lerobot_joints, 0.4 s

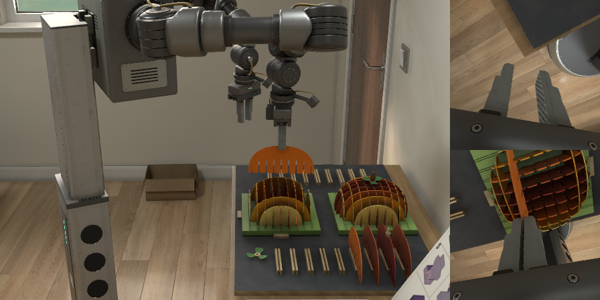R joints 95 35 -113 126 -71 -9 27, 409 -235 227, 0 0 -100, -47 -88 0, 1. L joints 89 15 -112 106 -69 -7 114, 454 115 185, 0 0 -100, -92 -40 0, 26. Torso joints 890. Base. Camera -353 -1663 888, 35 85 -39, 92 -39 -2
{"right_j1.pos": 94.9, "right_j2.pos": 35.0, "right_j3.pos": -113.2, "right_j4.pos": 126.3, "right_j5.pos": -71.0, "right_j6.pos": -8.9, "right_j7.pos": 27.1, "right_grip.pos": 1, "left_j1.pos": 88.9, "left_j2.pos": 15.1, "left_j3.pos": -111.8, "left_j4.pos": 106.3, "left_j5.pos": -69.1, "left_j6.pos": -7.1, "left_j7.pos": 113.5, "left_grip.pos": 24, "t1.pos": 890.1, "forward.pos": 0.0, "left.pos": 0.0, "turn_left.pos": 0.0}

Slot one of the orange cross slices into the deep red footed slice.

{"right_j1.pos": 93.0, "right_j2.pos": 32.2, "right_j3.pos": -113.1, "right_j4.pos": 124.9, "right_j5.pos": -70.6, "right_j6.pos": -10.3, "right_j7.pos": 24.6, "right_grip.pos": 0, "left_j1.pos": 88.9, "left_j2.pos": 15.2, "left_j3.pos": -111.8, "left_j4.pos": 106.4, "left_j5.pos": -69.0, "left_j6.pos": -7.2, "left_j7.pos": 113.5, "left_grip.pos": 24, "t1.pos": 890.2, "forward.pos": -0.1, "left.pos": 0.0, "turn_left.pos": 0.0}
